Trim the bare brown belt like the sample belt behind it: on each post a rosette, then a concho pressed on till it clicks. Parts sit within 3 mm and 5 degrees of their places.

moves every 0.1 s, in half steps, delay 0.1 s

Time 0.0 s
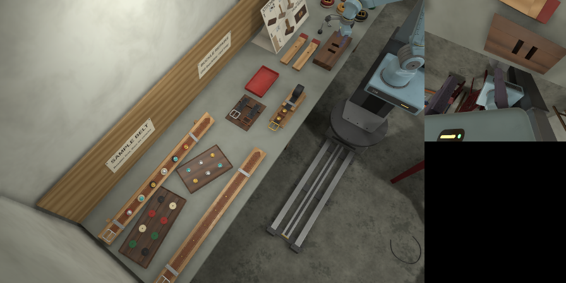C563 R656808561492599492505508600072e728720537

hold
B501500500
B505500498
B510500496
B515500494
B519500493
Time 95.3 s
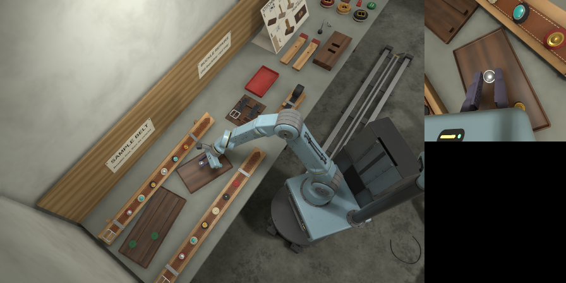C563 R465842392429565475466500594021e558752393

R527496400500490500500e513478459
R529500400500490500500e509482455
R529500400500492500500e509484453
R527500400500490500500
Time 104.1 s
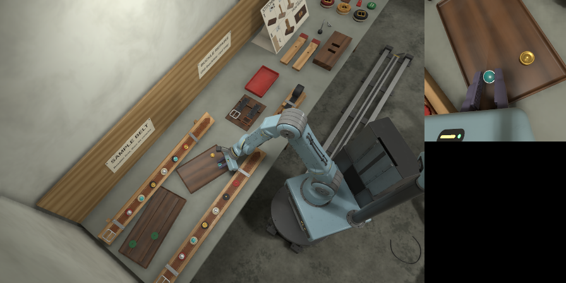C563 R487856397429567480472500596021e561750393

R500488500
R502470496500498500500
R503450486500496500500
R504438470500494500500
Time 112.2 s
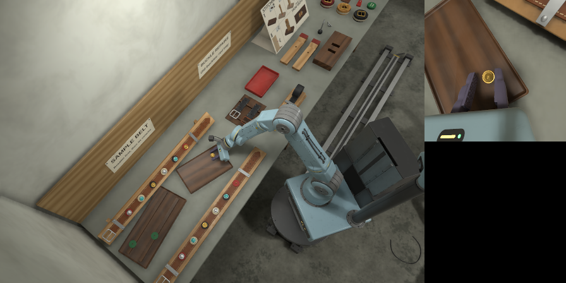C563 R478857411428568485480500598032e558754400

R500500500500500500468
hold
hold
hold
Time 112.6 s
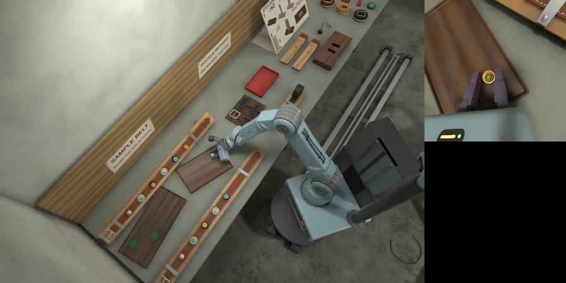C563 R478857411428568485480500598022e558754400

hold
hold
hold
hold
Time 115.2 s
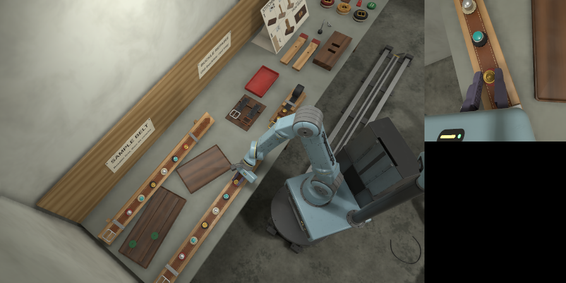C563 R506849369446568450432500573021e573742390

R500506500
R500506500
R500508500
hold
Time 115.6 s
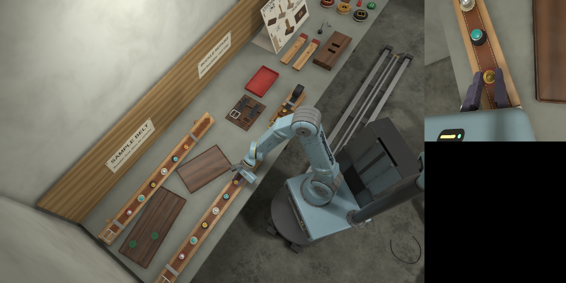C563 R506850369446568450432500573021e572743391

hold
R500502500500500500511
hold
hold
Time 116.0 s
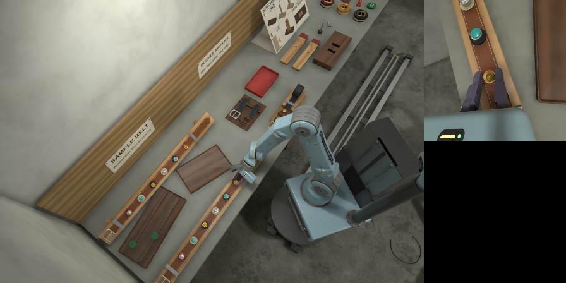C563 R506851369446568450432500573023e571743391

hold
R500498500
R500492500
R500484500
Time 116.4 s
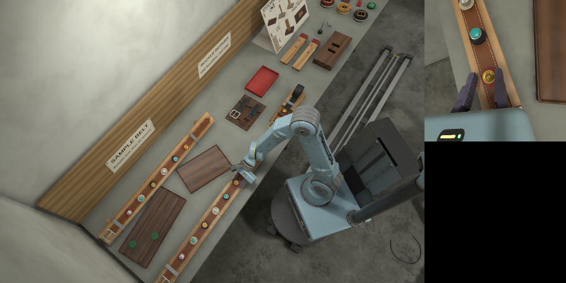C563 R506851369446568450432500573032e571743391

R504482496
R507484491
R511492487
R513500487
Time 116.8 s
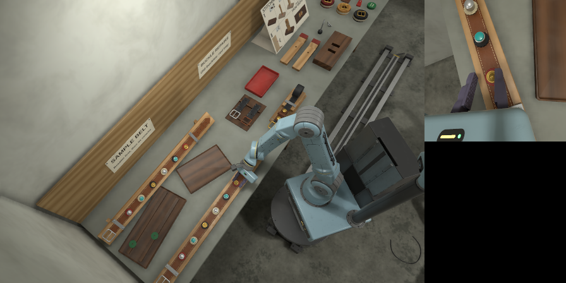C563 R507847369446568450432500573032e575741389

R509504491e502500504
R504506496
R500506500
hold
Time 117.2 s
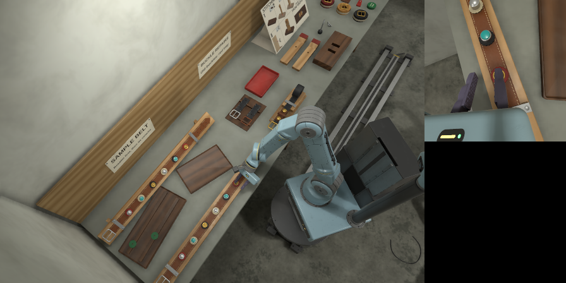C563 R509848367446568450432500573032e575741389

hold
R500512500
R500520500
R498524500
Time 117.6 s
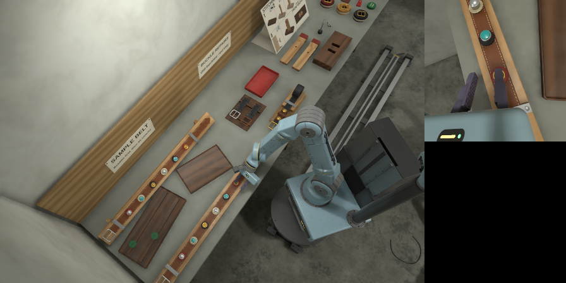C563 R509848367445567450432500573032e575741389

R498524500
R498524498
hold
hold
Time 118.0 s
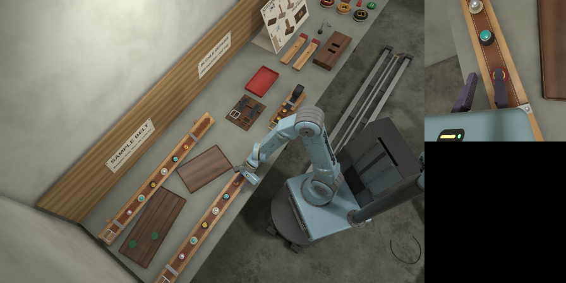C563 R509848367444566449432499573032e574741390

R498516498
R500506498
R500486498
R500464498502500498540
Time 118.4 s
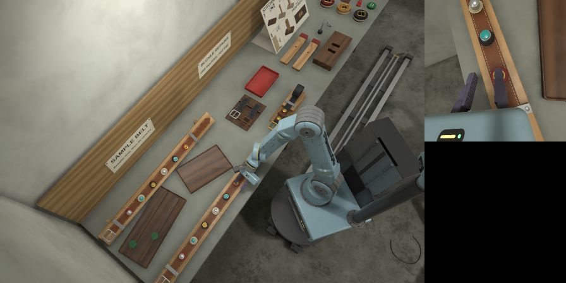C563 R509848367445567450432500573032e575741389

R500440500
R500428500
R500422500
R500426500
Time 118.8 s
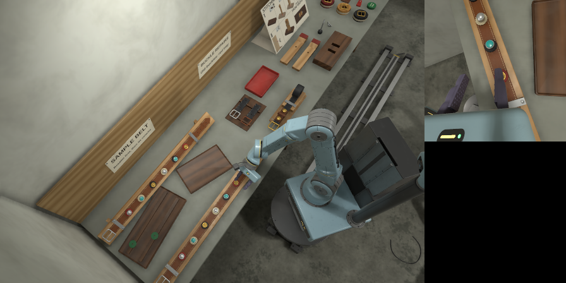C563 R509836366446568450432499573056e585736381

R500436500
R500448500
R500464500
R498478500
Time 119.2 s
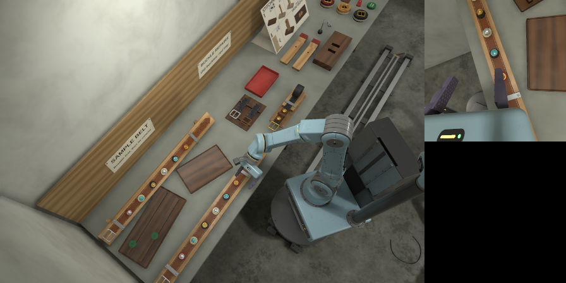C563 R509822367446568450432500574072e595732373

R498490498
hold
R500500500
hold
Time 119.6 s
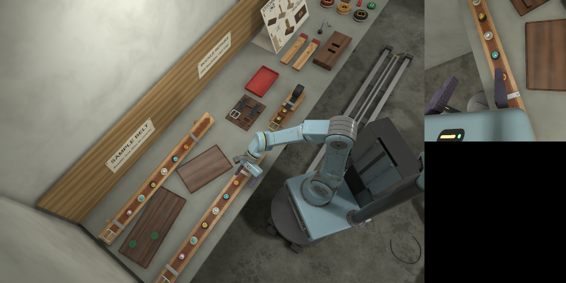C563 R509819366446568450432500573072e597731372

hold
hold
hold
hold
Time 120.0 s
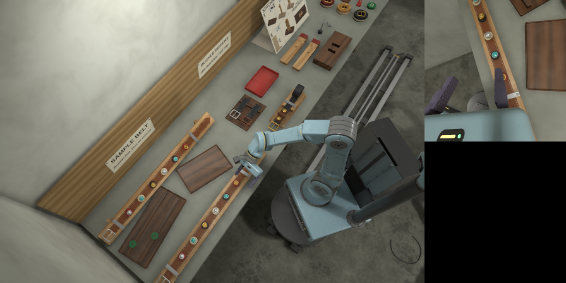C563 R509819366446568450432500573072e597731372

hold
hold
hold
hold
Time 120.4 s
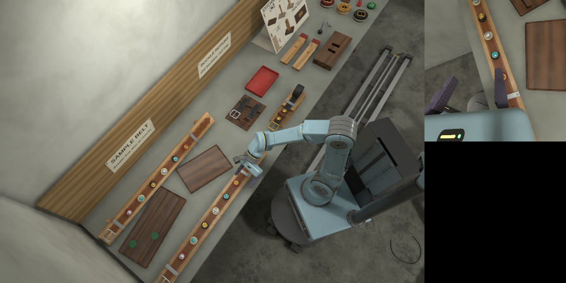C563 R509819366446568450432500573072e597731372

done
